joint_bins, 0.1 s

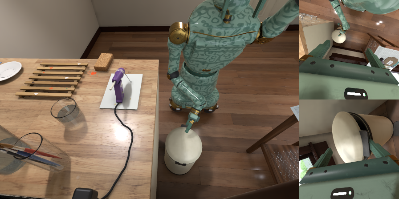R joints 26 5 -40 91 111 88 129, 554 -145 426, 64 -38 -67, -69 12 -72, 110. L joints 170 -1 -77 64 -114 161 -168, 410 -34 1118, 0 0 -100, 0 100 0, 110. Torso joints 50. Camera 1052 -319 1381, -61 -9 -78, -8 100 -5

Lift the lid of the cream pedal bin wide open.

134 125 135 138 133 146 101 255 128 128 128 128 128 128 128 255 128
